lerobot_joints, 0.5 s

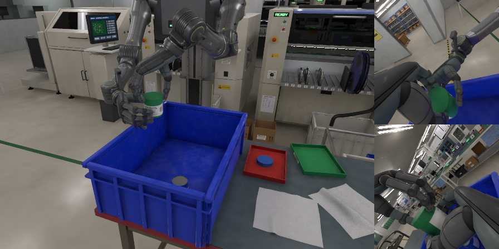R joints 53 -6 32 96 -43 -8, 819 160 1079, -13 99 -6, 99 13 -4, 59, tips 18 22 148, 25 98 149, 5 99 149, -15 90 145, -32 105 130. L joints 62 17 51 53 -93 -52, 821 165 1127, -4 -4 -100, -37 93 -2, 56, tips 18 -18 148, 25 -92 149, 4 -93 149, -15 -85 145, -32 -87 130. Torso joints 882. Camera 1494 543 1402, -83 -32 -45, -36 93 0
{"right_j1.pos": 53.5, "right_j2.pos": -5.7, "right_j3.pos": 31.8, "right_j4.pos": 95.7, "right_j5.pos": -42.5, "right_j6.pos": -7.8, "right_grip.pos": 52, "right_thumb_x.pos": 18.1, "right_thumb_y.pos": 21.8, "right_thumb_z.pos": 147.9, "right_index_x.pos": 24.8, "right_index_y.pos": 98.3, "right_index_z.pos": 149.2, "right_middle_x.pos": 4.8, "right_middle_y.pos": 98.5, "right_middle_z.pos": 148.7, "right_ring_x.pos": -14.6, "right_ring_y.pos": 89.7, "right_ring_z.pos": 144.9, "right_little_x.pos": -32.2, "right_little_y.pos": 105.4, "right_little_z.pos": 130.2, "left_j1.pos": 62.4, "left_j2.pos": 17.2, "left_j3.pos": 51.1, "left_j4.pos": 52.5, "left_j5.pos": -92.7, "left_j6.pos": -52.5, "left_grip.pos": 49, "left_thumb_x.pos": 17.6, "left_thumb_y.pos": -18.4, "left_thumb_z.pos": 148.0, "left_index_x.pos": 25.4, "left_index_y.pos": -92.1, "left_index_z.pos": 149.2, "left_middle_x.pos": 4.3, "left_middle_y.pos": -93.2, "left_middle_z.pos": 149.5, "left_ring_x.pos": -15.2, "left_ring_y.pos": -84.9, "left_ring_z.pos": 145.0, "left_little_x.pos": -32.4, "left_little_y.pos": -87.4, "left_little_z.pos": 130.1, "t1.pos": 882.5}

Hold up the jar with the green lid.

{"right_j1.pos": 53.3, "right_j2.pos": -5.7, "right_j3.pos": 32.1, "right_j4.pos": 95.5, "right_j5.pos": -42.5, "right_j6.pos": -7.6, "right_grip.pos": 35, "right_thumb_x.pos": 21.8, "right_thumb_y.pos": 62.4, "right_thumb_z.pos": 135.3, "right_index_x.pos": 24.2, "right_index_y.pos": 73.7, "right_index_z.pos": 145.0, "right_middle_x.pos": 4.8, "right_middle_y.pos": 83.4, "right_middle_z.pos": 145.7, "right_ring_x.pos": -14.6, "right_ring_y.pos": 92.1, "right_ring_z.pos": 144.9, "right_little_x.pos": -33.2, "right_little_y.pos": 105.3, "right_little_z.pos": 130.2, "left_j1.pos": 59.5, "left_j2.pos": 16.6, "left_j3.pos": 58.9, "left_j4.pos": 47.8, "left_j5.pos": -91.3, "left_j6.pos": -40.6, "left_grip.pos": 36, "left_thumb_x.pos": 21.2, "left_thumb_y.pos": -59.2, "left_thumb_z.pos": 136.8, "left_index_x.pos": 24.3, "left_index_y.pos": -67.9, "left_index_z.pos": 144.1, "left_middle_x.pos": 5.4, "left_middle_y.pos": -77.8, "left_middle_z.pos": 145.2, "left_ring_x.pos": -15.2, "left_ring_y.pos": -84.6, "left_ring_z.pos": 145.0, "left_little_x.pos": -32.4, "left_little_y.pos": -87.2, "left_little_z.pos": 130.1, "t1.pos": 882.6}
